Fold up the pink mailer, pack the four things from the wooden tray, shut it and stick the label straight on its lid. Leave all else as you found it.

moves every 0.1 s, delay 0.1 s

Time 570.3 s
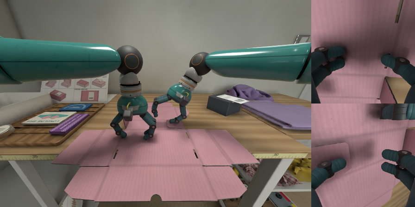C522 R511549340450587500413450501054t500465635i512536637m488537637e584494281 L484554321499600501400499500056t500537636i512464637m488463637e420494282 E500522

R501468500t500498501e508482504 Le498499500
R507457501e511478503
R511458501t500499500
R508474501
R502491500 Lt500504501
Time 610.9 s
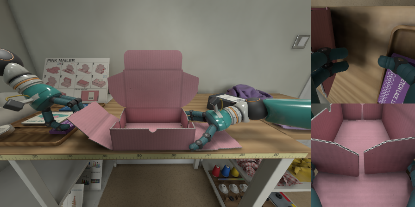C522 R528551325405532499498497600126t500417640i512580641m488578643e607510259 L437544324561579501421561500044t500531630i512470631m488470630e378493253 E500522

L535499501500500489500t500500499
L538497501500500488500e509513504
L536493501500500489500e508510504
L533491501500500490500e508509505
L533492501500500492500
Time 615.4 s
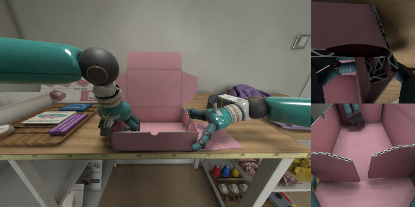C522 R526548325405532502502500600126t500405632i512593634m488594634e609509258 L472554325499594535400499500014t500514626i512482628m488484629e403491276 E500522

R497494499 L497499500500500494500t500493498i500505499m500509497
L497499500500500494500t500493498i500505499m500510497
R499499500 L497500500500499495500t500492497i500506498m500511496
L498500500500500495500t500491496i500508497m500512494
L498499500500500495500t500490495m500513493
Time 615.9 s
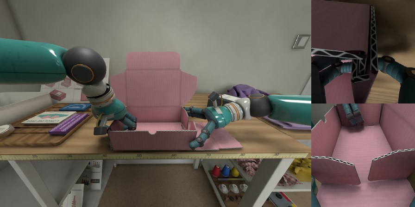C522 R525547324405532503504500600126t500405632i512595633m488594634e610508257 L471553325509593535400509500011t500513627i512484629m488485630e398492273 E500522

Ri500499500 L498500500500500496500t500489495i500508496m500514492
L499500500500500497500t500491497i500507498m500512494
Lt500490496m500513493
Ri500501500 Lt500489495i500508497m500514492
Lt500488493i500509495m500515491
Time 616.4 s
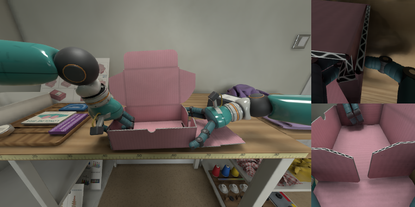C522 R525547324405532503504500600126t500405632i512593634m488594634e610508257 L470553325512593534401513500005t500509627i512487629m488488630e396492272 E500522

hold
Lt500487493i500510495m500516491
hold
Lt500486491i500511494m500517489
hold
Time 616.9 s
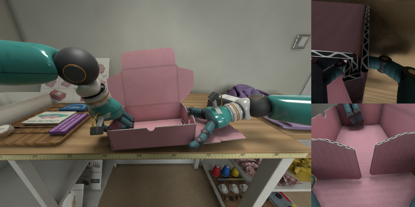C522 R525547324405532503504500600126t500405632i512595634m488594634e610508257 L470553325512593534401513500004t500509628i512488629m488488630e396492272 E500522

L500499500t500484490i500512493m500518488
hold
Lt500484489i500513492m500519487
hold
Lt500487491i500511494m500517489
L500500500501500500500t500489493i500509495m500515491
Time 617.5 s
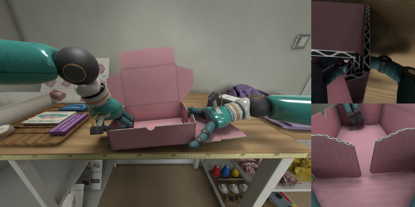C522 R525547324405532503504500600126t500405632i512595634m488594634e610508257 L470553325512593534401513500004t500509628i512488629m488488630e396492272 E500522

L500501500506499503500t500491495i500507496m500513492
L500501500511499507500t500493497i500505498m500511494
L500500499513499507500t500495498i500504498m500510494
L500500499514499505500t500498499i500502499m500508495
L500501499514499505500t500498500i500501500m500508495
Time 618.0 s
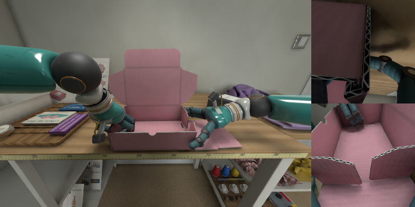C522 R525547324405532503504500600126t500405632i512595634m488594634e610508257 L470553325504587549400505500005t500509629i512488629m488488631e397493272 E500522

L500502500513499504500t500498500i500500501m500507496
L501503501510500502500t500499500i500498501m500504497
L501505501506500501500m500504498
L500508501503500500500
L500511501503500500500i500501500
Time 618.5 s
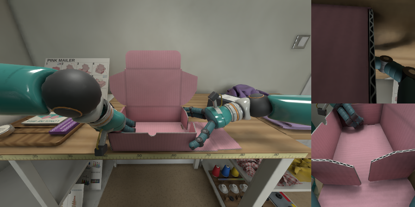C522 R525547324405532503504500600126t500405632i512595634m488594634e610509257 L470553326500577563400500500007t500511630i512486630m488488631e398497271 E500522

Li500501500
Lt500498499m500503499
hold
Ri500499500
Rt500505504i500501499m500496503
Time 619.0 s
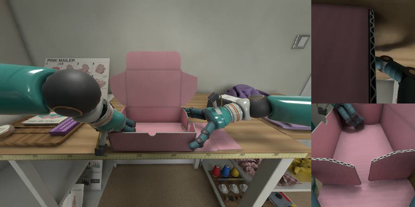C522 R525547324405532503504500600126t500405632i512595634m488594634e610509257 L470553326501578563400501500007t500511629i512487630m488488631e398497271 E500522

Rt500512509m500488508 L499511501
Rt500512509 L499512501505499501500
Rt500500499 L499512501
Rt500503501i500496503m500495502 L499513501
Rt500504502i500493504m500494503
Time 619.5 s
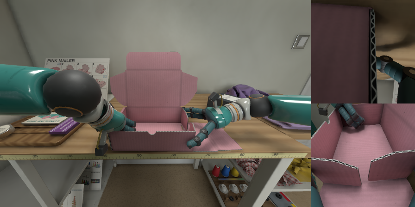C522 R525547324405532503504500600126t500411637i512595633m488587639e610509258 L470554326501578563400501500007t500511629i512487630m488488631e398497271 E500522

Rt500506504 L499512501
Rt500506503m500494503 L499509500
Rt500505503i500498501 L499506500503500501500
Rm500494503 L499504499502500501500
Rt500503502i500498501 L499502499502499501500
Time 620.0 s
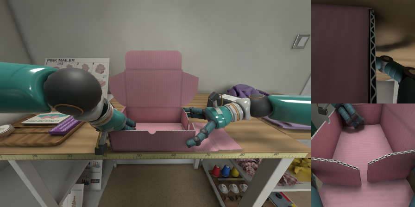C522 R525547324405532503503500600126t500415639i512589636m488585639e610508257 L470553326500579561400500500007t500511629i512487630m488488631e398497271 E500522

Rm500496502 L500501499
L500501500502500500500
L500502500
hold
hold
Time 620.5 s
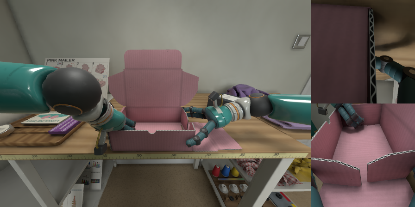C522 R525546324405532503503500600126t500415639i512588637m488585639e610508257 L470553326500578562400500500007t500511630i512487630m488488631e398497271 E500522

L500505500502500500500
L500507501503500500500
L500510501504500501500
Ri500498501 L500512501504499501500
Rt500504502i500497502m500495503 L500513501
hold
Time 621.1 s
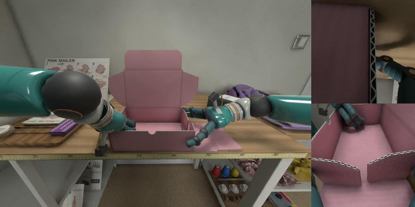C522 R525547324405532503503500600126t500415639i512588637m488585639e610509258 L470553326500577564400501500007t500511630i512487630m488488631e398498271 E500522

Rt500505502i500496502m500494503 L499512501504500501500
Rt500505503i500495503m500493504 L499512501
Rt500506503i500495503m500492504
Ri500495503
Rt500508504i500494503m500491504
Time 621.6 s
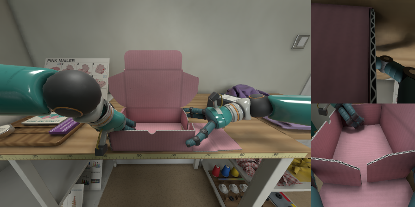C522 R525547324405532503504500600126t500416639i512586638m488584640e610509257 L470553326501578563400501500007t500511630i512487630m488488631e398498271 E500522

Rt500508504i500494503
Rt500509504i500493503m500490504
hold
Rt500510505i500493503m500490505
Rt500505503i500497502m500495503 L499510501503499501500t500494497i500503499m500506497
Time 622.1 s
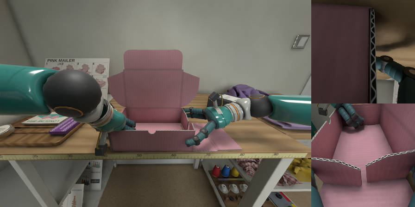C522 R525547324405532503504500600126t500417640i512583639m488583641e610509257 L470553326501578563400501500007t500511630i512487630m488488631e398498271 E500522

Rt500501500i500501500m500499500 L499507501499500500500t500487492i500508496m500511494
R500501500t500499499i500502499m500501499 L500504501497500500500t500482486i500513492m500516490
R503502499500501498500t500497498i500503498m500502498e505494499 Lt500481486i500513492m500517490
R515501497500502497500t500496497i500504497m500504497 L500503501
R533497494500501496500t500492494i500509495m500510494
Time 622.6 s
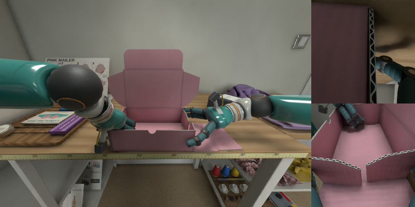C522 R526547324406533504504500600126t500416639i512586638m488585639e611507257 L470554326501581559400501500004t500510629i512489629m488489630e398496271 E500522

R536496493499500497500t500486490i500513493m500516491
R520498497t500487490i500512493m500513492
Rt500491493m500507495
hold
Ri500502499
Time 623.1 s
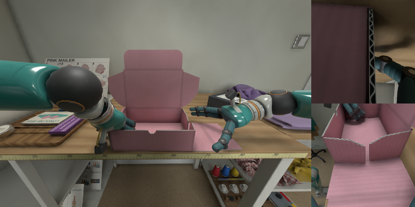C522 R537546322407537505505500600126t500400627i512600630m488601630e618504253 L470554326501580560400501500004t500510629i512489629m488489630e398497271 E500522

Rt500499499m500501499
Ri500501499
R500502500
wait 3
Rt500501501i500501500m500500501
Rt500506506i500494505m500494505
Rt500515513i500483512m500483512
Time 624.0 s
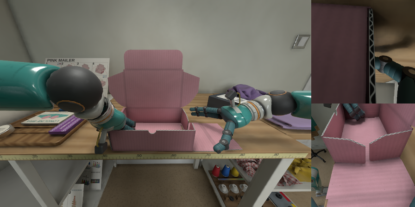C522 R537546322407537504505500600126t500399626i512602629m488602629e617504253 L470554326501580560400501500004t500510629i512489629m488489630e398497271 E500522

Rt500522517i500476515m500476515
Rt500521514i500479512m500479512
hold
Rt500506503
hold
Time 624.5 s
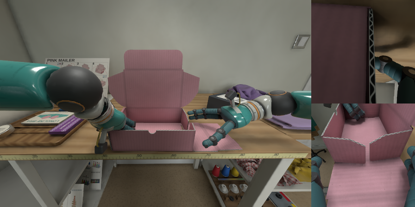C522 R537546322407537504505500600126t500423644i512577645m488577645e617504253 L470554326501580560400501500004t500510629i512489629m488489630e398497271 E500522

hold
R512488499500500493500t500508500i500491500m500491500
R525476497500500486500t500512500i500487500m500487500
R529471496502498484500t500511500i500488500m500488500e522454497
R526475496504496485500t500509500i500488500m500488500
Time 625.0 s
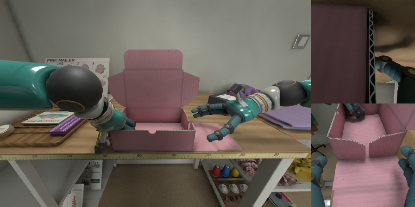C522 R544540321413549505505499600112t500434646i512564647m488564647e624491252 L470554326501580560400501500004t500510629i512489629m488489630e398497271 E500522

R521481498507492487500t500507500i500488500m500488500
R516487499510488489500t500506500i500488500m500488500
R512491501512486492500t500506499i500488499m500488499
R509493502513485494500t500506500i500488494m500488494
R508496501513485495500t500508499i500489490m500489490
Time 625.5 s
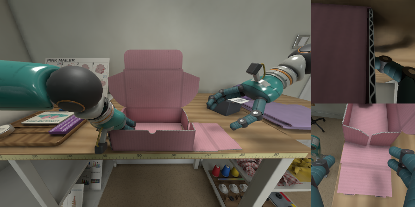C522 R554532320425566500484482597083t500445646i512546646m488546646e626482252 L470554326501580560400501500004t500510629i512489629m488489630e398497271 E500522

R506497501513485495500t500509499i500494493m500494493
R505497501513485495500t500510496i500497496m500497496
R505497502513484495500t500510492
R505498502513484496500t500507496i500498499m500498499
R504499502513485496500t500509503i500493498m500493498
